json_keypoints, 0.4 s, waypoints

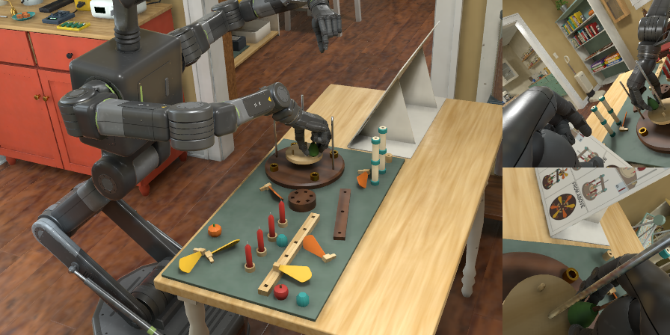R 485 152 86, 4 6 -100, 64 76 7, 23, tips 15 26 124, 24 64 125, 6 65 125, -10 43 56, -22 41 51. L 402 452 260, 25 -46 -85, -55 66 -51, 15, tips 15 -26 124, 16 -68 125, 6 -44 74, -10 -40 66, -21 -39 60. Base. Camera 1084 -1247 955, -42 74 -52, 89 45 -8
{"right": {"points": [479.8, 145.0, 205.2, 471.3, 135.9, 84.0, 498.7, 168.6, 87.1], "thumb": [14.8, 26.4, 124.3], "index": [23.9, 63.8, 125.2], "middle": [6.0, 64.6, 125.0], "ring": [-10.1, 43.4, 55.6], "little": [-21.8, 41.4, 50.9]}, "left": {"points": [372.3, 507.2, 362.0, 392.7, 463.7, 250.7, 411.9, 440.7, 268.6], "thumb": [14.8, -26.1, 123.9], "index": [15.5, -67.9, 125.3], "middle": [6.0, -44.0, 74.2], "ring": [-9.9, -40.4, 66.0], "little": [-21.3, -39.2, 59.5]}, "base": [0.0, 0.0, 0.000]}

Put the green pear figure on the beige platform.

{"right": {"points": [479.6, 144.8, 204.7, 471.1, 136.0, 83.5, 498.2, 168.2, 86.6], "thumb": [14.8, 25.2, 124.3], "index": [23.9, 64.7, 125.1], "middle": [6.0, 65.6, 125.0], "ring": [-10.0, 43.0, 55.5], "little": [-21.4, 41.2, 51.1]}, "left": {"points": [372.2, 506.8, 362.2, 392.8, 463.3, 251.0, 411.7, 440.6, 268.7], "thumb": [14.9, -26.0, 123.9], "index": [15.4, -68.0, 125.3], "middle": [6.0, -44.0, 74.3], "little": [-20.6, -39.2, 59.1]}}
